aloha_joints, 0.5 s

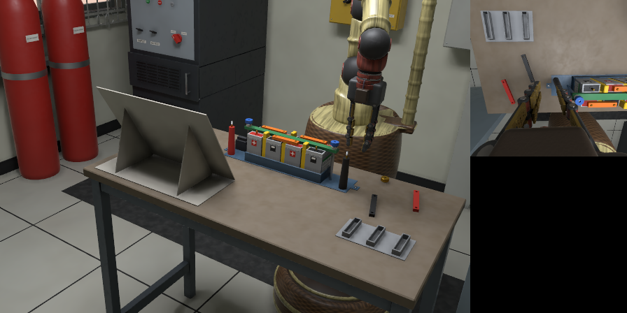R joints -17 -5 28 103 -2 53 22, 498 130 175, 1 -2 -100, -7 -100 2, 36. Torso joints 186. Base. Camera 1799 413 713, -80 -42 -42, -47 88 2
[-0.296, -0.080, 0.491, 1.791, -0.033, 0.926, 0.386, 0.27, 0.186, 0.000, 0.000, 0.000]

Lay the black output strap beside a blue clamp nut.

[-0.417, 0.087, 0.571, 1.719, -0.023, 0.747, 0.260, 0.27, 0.186, 0.000, 0.000, 0.000]
